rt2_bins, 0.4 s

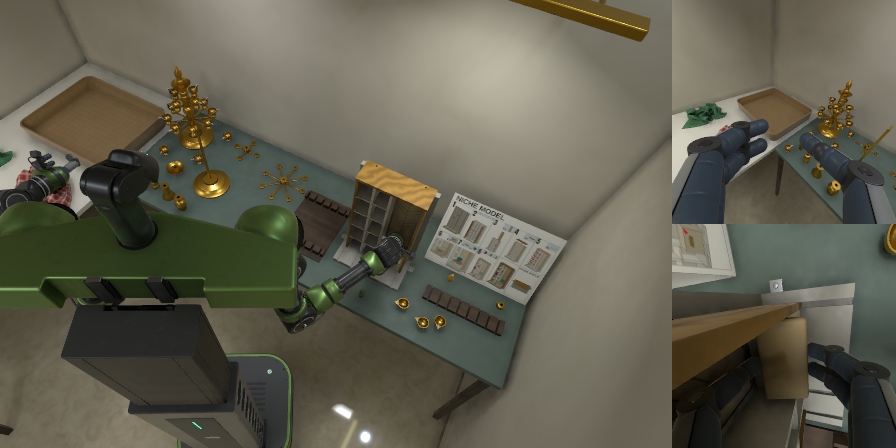R 411 -619 912, 25 -13 -96, -83 48 -29, 48, tips 0 -33 146, 12 32 146, -12 32 146. L 501 435 1297, 91 25 -35, 26 -97 -1, 34, tips 0 26 145, 12 -25 147, -12 -25 146. Base. Camera -377 -296 2276, 56 -7 -83, -3 -100 6

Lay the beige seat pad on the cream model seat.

0 127 129 130 127 126 128 136 128 120 129 128 136 129 128 135 129 128 128 128 128 128 128 187 128 128 128 128 128 128 128 128 128 128 128 128
